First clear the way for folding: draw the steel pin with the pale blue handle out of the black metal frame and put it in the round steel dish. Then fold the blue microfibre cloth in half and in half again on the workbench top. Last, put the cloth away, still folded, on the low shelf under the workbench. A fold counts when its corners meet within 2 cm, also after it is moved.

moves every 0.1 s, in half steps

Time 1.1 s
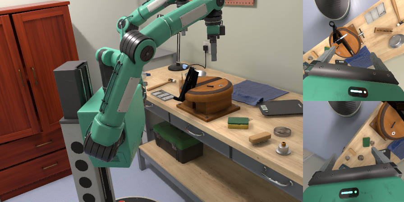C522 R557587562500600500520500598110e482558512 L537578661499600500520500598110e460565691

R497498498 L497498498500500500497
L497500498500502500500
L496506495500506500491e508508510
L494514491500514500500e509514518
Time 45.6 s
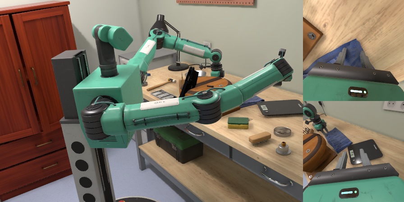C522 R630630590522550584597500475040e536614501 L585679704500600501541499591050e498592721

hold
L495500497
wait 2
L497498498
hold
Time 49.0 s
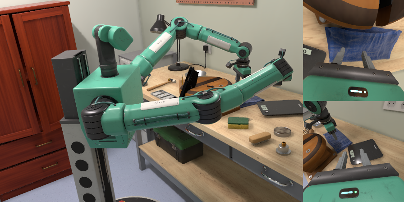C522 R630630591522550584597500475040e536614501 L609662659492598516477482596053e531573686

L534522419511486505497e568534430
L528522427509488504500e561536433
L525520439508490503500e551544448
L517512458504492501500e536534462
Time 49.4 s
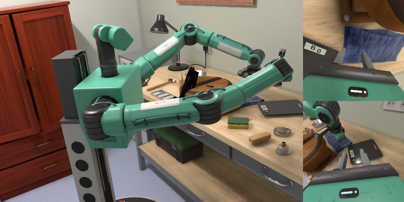C522 R630630590522550584597500475040e536614501 L616667644487597522470475592050e543581673

L509506472502494501500e523520470
L501500484
hold
hold
hold
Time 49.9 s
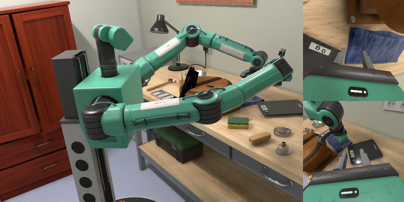C522 R630629590522550584597500475040e536613501 L617667642486596522468474591050e545582670

L498508503
L497522505
L495536507498500499500
L495540507
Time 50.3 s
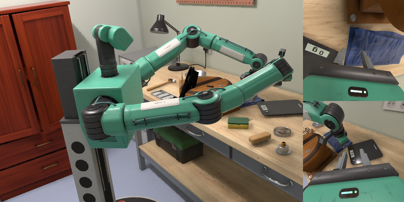C522 R630630590522550584597500475040e536614501 L617672643487597522468475591050e546584671

L495536504
L497526501
L498516499
L498508499
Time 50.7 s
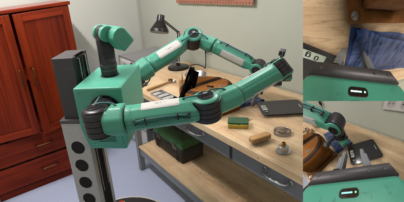C522 R630630590522550584597500475040e536614501 L616679643487597522468475591050e547587671

hold
hold
hold
L496502502500500500494
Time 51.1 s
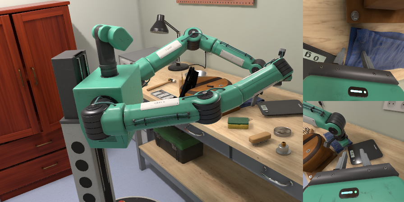C522 R630629590522550584597500475040e536614501 L616679643487597521468476592049e547587671

L494504505500500500486
L494502508
L494502508500500500490
L495502511502500501490
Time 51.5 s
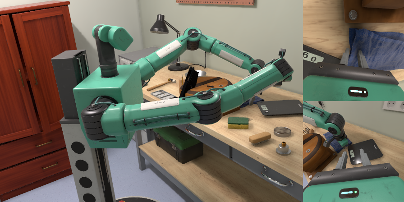C522 R630630590522550584597500475040e536614501 L616679645487597521468476592026e547588672

L493500510502500501493
L493502510
L493502510500500500490
L496502509
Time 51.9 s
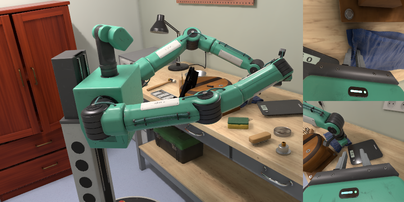C522 R630630591522550584597500475040e536614501 L615680647487597521469476592014e546588674

L494502508502498501493
L494502508
L495502507501500498500
hold
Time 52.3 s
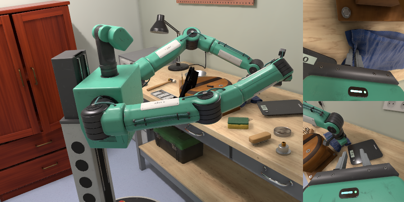C522 R630629590522550584597500475040e536614501 L615680648487597521468476592007e545587675

L496502502500500500500
hold
hold
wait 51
L495496504
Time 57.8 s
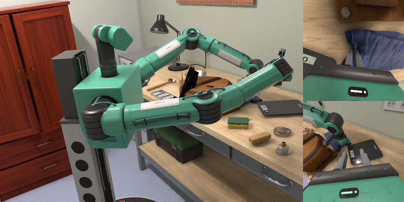C522 R630629590522550584597500475040e536614501 L615680649487597521468476592007e545587675

L493488510498500499500
L491476516494500498500
L489462524491500496500
L484452530489500495500
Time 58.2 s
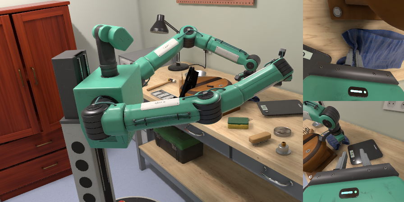C522 R630630591522550584597500475040e536614501 L613674653489598516467481593006e541585680

L482450536487500494500
R497498498 L481454545486500493500
L481458552483500493500
L477462557481500492500
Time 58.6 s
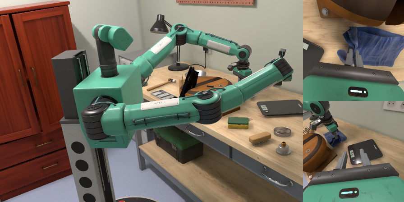C522 R630630591522550584597500475040e536614501 L609665663494600505467494594006e531584694

L476464559481498492500
L475472561480498491500
L474478562480500491500
L475488565478500490500
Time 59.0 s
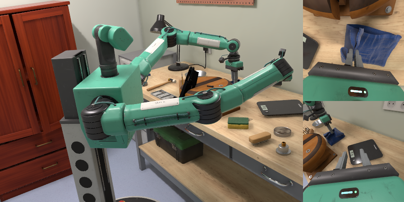C522 R630630591522550584597500475040e536614501 L604660677501599489467511594006e517589709

L475498565478500490500
L475506565478500490500
L475510561480500491500
L477516555481500492500
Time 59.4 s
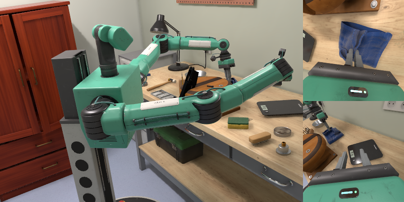C522 R630630591522550584597500475040e536614501 L599662691509596473468528590006e504600721

L479520551481500492500
L482522544485498494500
L483520535489498495500
L489512524493500495500
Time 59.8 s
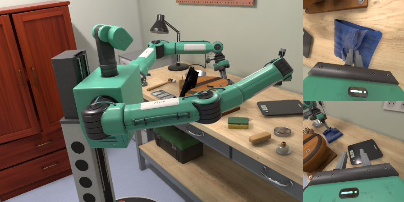C522 R630630591522550584597500475040e536614501 L596667700513592463469539587006e496609726

L493506514497500498500
L494502505498500499500
L496500499
hold
hold
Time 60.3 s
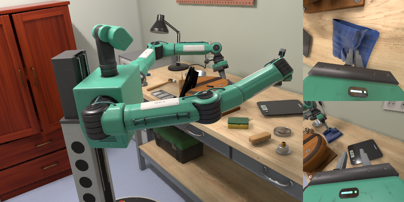C522 R630630591522550584597500475040e536614501 L596668701514592462469540586006e495611727

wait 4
L498496496
hold
hold
hold
L495500504498500499500
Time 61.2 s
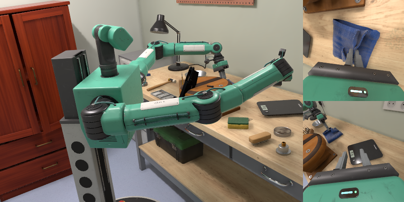C522 R630630591522550584597500475040e536614501 L596668701514592462469540586006e495611727

L494502508497500498500
L493506514494500498500
L489512519494500498500
L489516524494500498500
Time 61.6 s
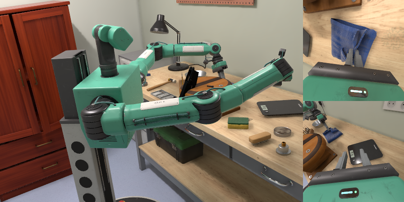C522 R630630591522550584597500475040e536614501 L595670704515590459470544585006e493613727

L490516522492500497500
L490514518492500497500
L491514516495500497500
L493510510497500498500
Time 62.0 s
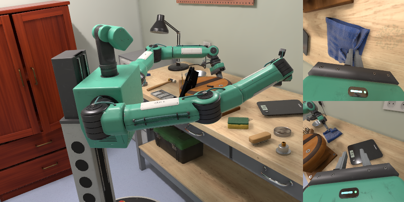C522 R630630591522550584597500475040e536614501 L593674708516588455471548582006e491616728

L495506504497500498500
L496500502
hold
hold
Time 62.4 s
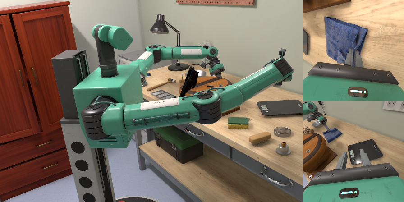C522 R630630591522550584597500475040e536614501 L593675709517587453471550582006e491617728

hold
hold
L496496502500500500508
L493494507
L492492512502500501514
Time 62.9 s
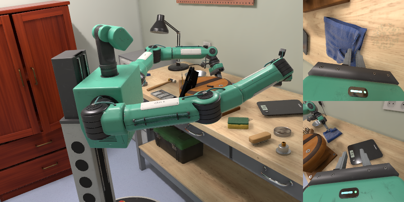C522 R630630591522550584597500475040e536614501 L592675711517587453471550582025e490617729

L492492512
L492490512502500501514
L492486512503500502500
L493480510506500502512
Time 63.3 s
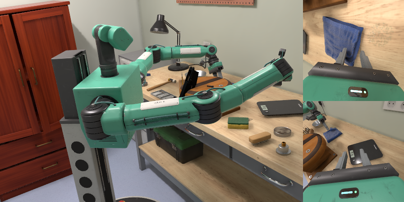C522 R630630591522550584597500475040e536614501 L592673714516588455470548583052e490617729

L494470505509500501500
L494458501512500504508
L497454491517500507500
L498456482520500506504
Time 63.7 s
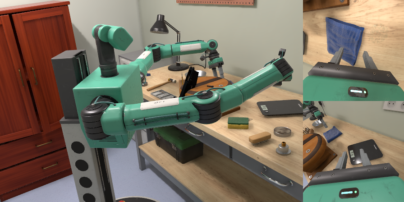C522 R630630591522550584597500475040e536614501 L591665713513593465469538587066e490615728

L499466480515500506500
L499476484511500505500
L496488492506500502500
hold
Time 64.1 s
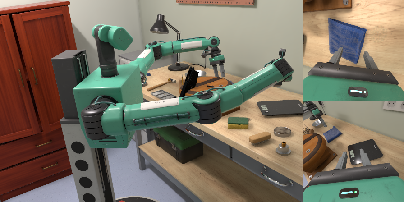C522 R630630591522550584597500475040e536614501 L591661711510595471468531590066e492612728

hold
L498496499
L499496497500500500504
L499502494502500501500
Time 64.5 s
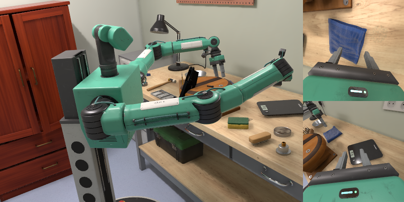C522 R630630591522550584597500475040e536614501 L592661711510595471468531590070e492612728

L500512493504500501513
L504522488508500503500e516496494
L504532483509500504512e523490491
L506538480512500504500
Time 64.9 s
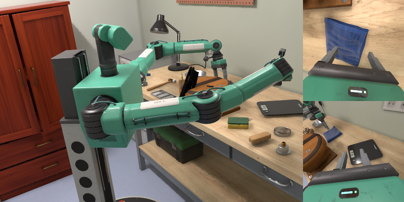C522 R630630591522550584597500475040e536613501 L593668708508597477467524591095e495611727

L508536481512500504505
L505534486509500504500
L501532491506500502500
L499528494
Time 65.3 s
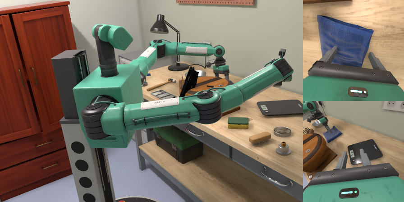C522 R630630591522550584597500475040e536613501 L594675706506598483467518593100e499608725

L498522496
L497514498
L497508498
L497504498
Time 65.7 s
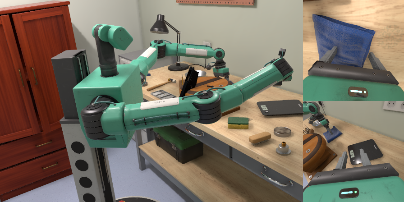C522 R630629591522550584597500475040e536613501 L594678705506598483467518593100e499608725

hold
hold
L500502493496500499489
L501502488494500498478
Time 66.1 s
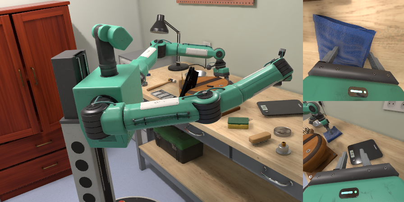C522 R630629591522550584597500475040e536614501 L594679705506598482467519592082e499608724

L503502485494500498500
L501500484495500497490
L502500482493500495490
L501500484492500497490
